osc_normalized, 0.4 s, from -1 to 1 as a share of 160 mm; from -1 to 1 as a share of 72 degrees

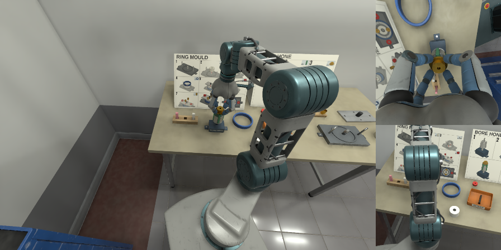R 476 -155 151, 0 0 -100, -30 95 0, 40, tips 0 -29 158, 29 0 158, 0 30 158, -30 0 157. Camera 14 141 653, 62 -18 -77, -28 -96 0

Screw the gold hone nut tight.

[-0.004, 0.001, 0.000, 0.001, 0.003, 0.294, 0.83, 0.000, 0.039, 0.000, -0.031, 0.000, 0.000, 0.000, -0.030, 0.000, 0.031, 0.000, 0.000]
